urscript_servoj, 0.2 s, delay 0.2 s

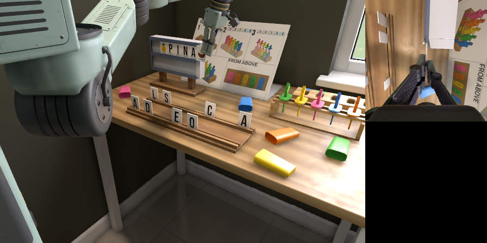R joints -48 110 97 53 84 101 73, 823 290 193, -7 24 -97, 97 25 0, 2. Torso joints 604. Camera 123 -398 426, 56 68 -48, 76 -65 -2
servoj([-0.8320, 1.9152, 1.6990, 0.9219, 1.4652, 1.7626, 1.2681])
rq_move(251)
set_torso([0.604])

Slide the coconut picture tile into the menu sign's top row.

servoj([-0.8420, 1.9137, 1.7009, 0.9105, 1.4685, 1.7592, 1.2897])
rq_move(255)
